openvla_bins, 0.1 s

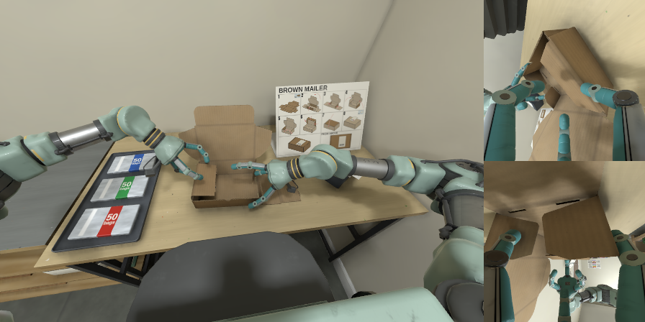R 24 70 554, -80 29 52, -45 28 -85, 142, tips 0 -81 146, 69 41 147, -69 40 147. L -148 31 552, 65 59 48, -74 39 54, 66, tips 0 37 145, 37 -22 146, -37 -22 146. Base. Camera 524, 0 -70 -72

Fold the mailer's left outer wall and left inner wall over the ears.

128 128 128 128 128 128 255 128 128 128 128 128 128 128 128 128 128 128 128 128 128 128 148 128 129 128 128 128 128 128 128 128 128 128 128
